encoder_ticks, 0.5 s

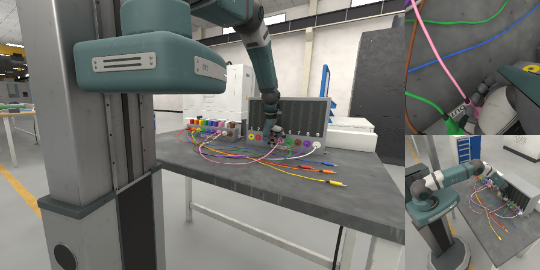R joints -72 75 63 21 -109, 308 636 45, 69 26 -68, -72 22 -65, 1, tips 20 36 107, 19 57 107, 7 45 63. Torso joints 820. Base. Camera 261 -334 260, -34 92 -20, 94 35 0
1232,2906,2759,2288,813,1,20,36,107,19,57,107,7,45,63,820,0,0,2048

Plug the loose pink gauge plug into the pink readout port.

1231,2902,2765,2278,816,0,20,35,107,19,58,107,7,45,63,820,0,0,2048
